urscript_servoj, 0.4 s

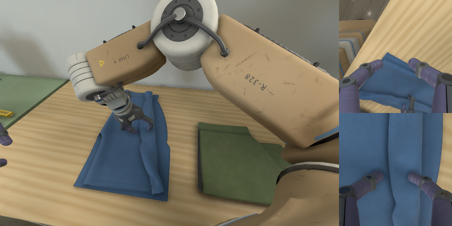R joints 119 -13 -130 70 -72 30 -77, 461 -133 828, 9 -29 -95, -45 -86 22, 40, tips 0 -28 146, 0 28 146. L joints 143 9 -124 85 -71 50 -21, 421 171 991, 0 0 -100, 100 0 0, 40, tips 0 29 146, 0 -28 146. Torso joints 371. Base. Head -31 43. Camera 108 -42 1244, 62 -38 -69, -52 -85 0
servoj([2.0771, -0.2290, -2.2689, 1.2302, -1.2577, 0.5198, -1.3433]) # right
rq_move(174) # right
set_thumb([0.000, -0.028, 0.146]) # right
set_index([0.000, 0.028, 0.146]) # right
servoj([2.4999, 0.1561, -2.1714, 1.4873, -1.2438, 0.8748, -0.3624]) # left
rq_move(174) # left
set_thumb([0.000, 0.029, 0.146]) # left
set_index([0.000, -0.028, 0.146]) # left
set_torso([0.371])
set_base([0.000, 0.000, 0.0000])
set_head([-0.5494, 0.7515])

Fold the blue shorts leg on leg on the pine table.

servoj([2.0969, -0.1436, -2.2358, 1.3614, -1.2567, 0.4609, -1.3026]) # right
rq_move(173) # right
rq_move(175) # left
set_base([0.000, 0.000, -0.0001])
